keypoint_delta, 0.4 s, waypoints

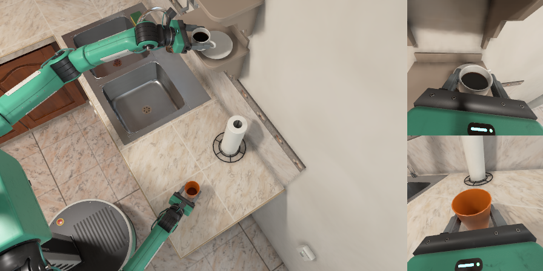R 24 1464 331, 52 33 79, 84 0 -55, 63. L 47 903 758, 92 30 25, 26 0 -97, 68. Camera 1519, 5 92 38, 100 -5 0

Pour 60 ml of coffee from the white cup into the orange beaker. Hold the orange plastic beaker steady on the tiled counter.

R499501500506501496493502505 L442538457496502488511503479
